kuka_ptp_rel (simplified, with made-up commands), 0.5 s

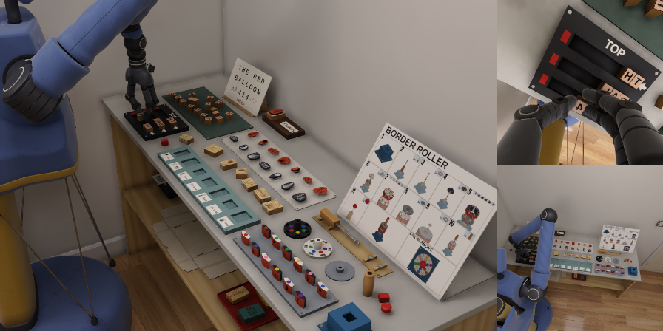R joints 130 -2 -114 131 -47 16 -88, 422 132 53, 0 -3 -100, 62 -78 2, 10, tips 0 -17 175, 15 13 176, -15 19 178. Torso joints 535. Base. Camera 147 -1937 1065, 27 81 -52, 95 -32 0

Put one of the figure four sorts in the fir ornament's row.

PTP_REL {A1 0.19, A2 -0.36, A3 -0.09, A4 0.22, A5 -0.04, A6 -0.45, A7 0.37}
GRIP(0.0)
